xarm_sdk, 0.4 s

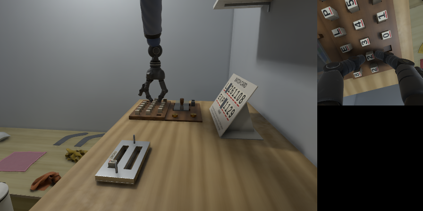R 796 -618 847, 0 1 -100, 33 94 0, 71, tips 0 -24 176, 15 20 178, -15 118 160. Base. Camera -299 -848 1122, 94 18 -27, 19 -98 -1
arm.set_servo_cartesian([796.4, -618.0, 847.2, 179.8, -0.3, 160.5])
arm.set_gripper_position(397)
arm.move_thumb(0.0, -24.3, 176.4)
arm.move_index(15.2, 20.4, 178.0)
arm.move_middle(-15.2, 118.2, 160.3)
base.move(0.0, 0.0, 0.0)

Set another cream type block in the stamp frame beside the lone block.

arm.set_servo_cartesian([796.4, -618.2, 847.3, 179.8, -0.2, 160.5])
arm.set_gripper_position(354)
arm.move_thumb(0.0, -18.3, 176.4)
arm.move_index(15.2, 16.4, 178.0)
arm.move_middle(-15.2, 118.5, 160.1)
